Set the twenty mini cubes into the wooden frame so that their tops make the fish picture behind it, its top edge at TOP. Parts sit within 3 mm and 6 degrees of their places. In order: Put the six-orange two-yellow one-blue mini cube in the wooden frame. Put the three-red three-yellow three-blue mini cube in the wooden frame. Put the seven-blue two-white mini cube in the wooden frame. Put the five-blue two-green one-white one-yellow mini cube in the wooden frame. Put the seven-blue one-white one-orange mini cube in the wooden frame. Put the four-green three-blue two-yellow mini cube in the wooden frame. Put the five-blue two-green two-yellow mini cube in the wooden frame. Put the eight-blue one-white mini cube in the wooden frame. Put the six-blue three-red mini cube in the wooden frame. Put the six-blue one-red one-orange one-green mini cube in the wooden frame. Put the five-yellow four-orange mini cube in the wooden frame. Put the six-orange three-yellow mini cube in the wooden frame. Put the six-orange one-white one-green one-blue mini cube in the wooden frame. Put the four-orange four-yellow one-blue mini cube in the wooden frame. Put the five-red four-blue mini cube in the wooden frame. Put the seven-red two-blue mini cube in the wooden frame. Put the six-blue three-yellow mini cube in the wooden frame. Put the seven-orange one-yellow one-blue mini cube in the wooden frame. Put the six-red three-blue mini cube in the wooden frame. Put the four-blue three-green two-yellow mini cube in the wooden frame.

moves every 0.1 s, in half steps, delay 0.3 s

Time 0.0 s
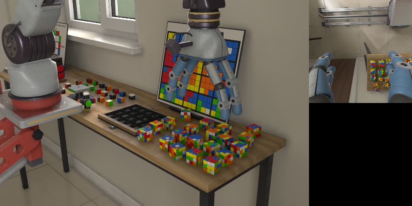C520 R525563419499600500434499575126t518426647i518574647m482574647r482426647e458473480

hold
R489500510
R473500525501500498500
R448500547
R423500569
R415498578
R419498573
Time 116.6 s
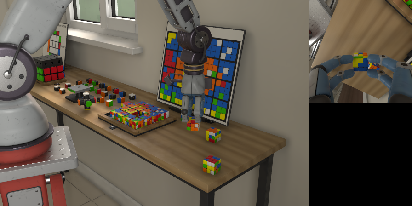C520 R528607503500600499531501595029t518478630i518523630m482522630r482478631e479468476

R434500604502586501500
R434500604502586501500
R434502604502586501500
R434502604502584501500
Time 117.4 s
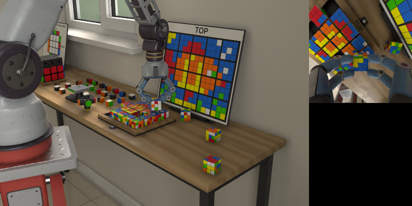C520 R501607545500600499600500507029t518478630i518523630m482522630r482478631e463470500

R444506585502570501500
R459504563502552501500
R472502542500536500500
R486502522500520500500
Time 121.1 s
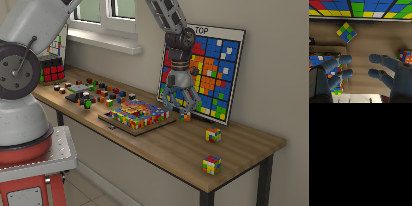C520 R524613532499600500571500429034t519475630i518525630m482525630r482475631e476476495

R566508431498498499500
R550508448
R533506465
R517502481
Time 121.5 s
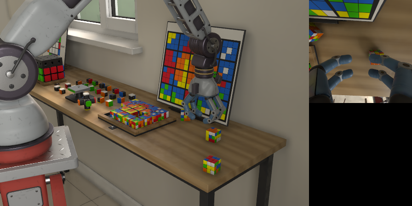C520 R540614514499600500572501431034t519475630i518525630m482525630r482475631e486479485

hold
R500500500
hold
R500502500
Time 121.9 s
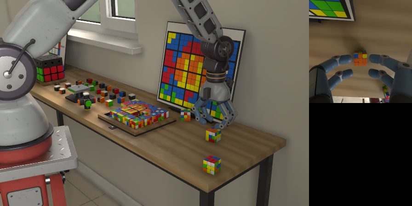C520 R547615508499600500573500431034t519475630i518525630m482525630r482475631e491481481

R500516500
R500528500
R500526500
R500518500t500502500i500498500m500499500r500502500
R500510500t500505500i500495500m500495500r500505500
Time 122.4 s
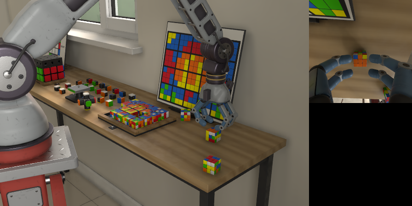C520 R547618508499600499572500431034t519475630i518525630m482525630r482475631e491482481

hold
Rt500499500i500499500m500500501r500501500
Rt500501499i500496498m500498498r500503498
R500490500t500503498i500493497m500494497r500506497
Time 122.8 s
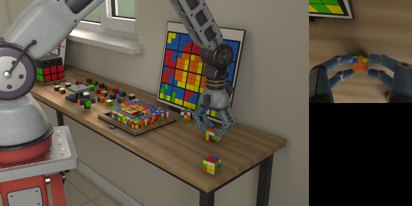C520 R547621508499600499572500431029t519478630i518523631m482522630r482478631e493485482

R500478500t500504498i500492496m500492496r500508496
R500462500
R497452501500496500500m500493497
R488454508500482500500i500492497
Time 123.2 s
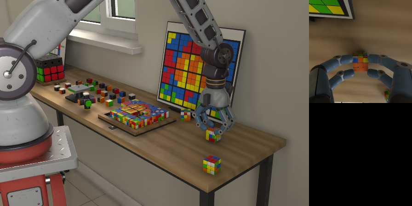C520 R547620508499600499572500431029t519478630i518523630m482522630r482478630e493484482

R473464516500462500500
R458476525500440500500
R445484530500422500500
R438490536500410500500
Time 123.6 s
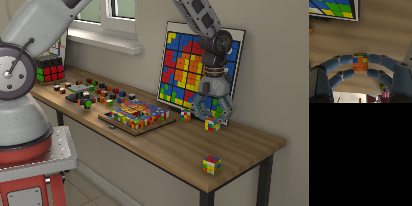C520 R545611509500600499579500438029t519478630i518522630m482522630r482478630e489479480

R433494538500406500500
R433496538499404502500
R433498538499404502500
R433498538500404500500
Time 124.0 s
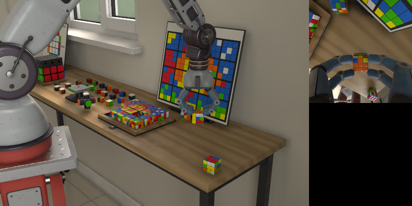C520 R533607515500600500600500493029t519478630i518522630m482522630r482478630e481473483

R433498538500404500500
R433500538499402502500
R433502538499402502500
R431502537502404501500
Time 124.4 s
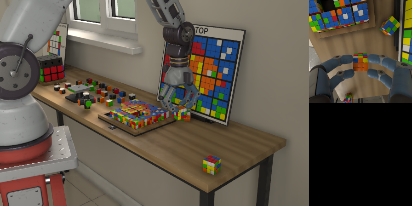C520 R518607523500600499580500560029t519478630i518522630m482522630r482478630e473469488

R433502538502404501500
R433504538500404500500
R433504538499404502500
R437504533499412502500
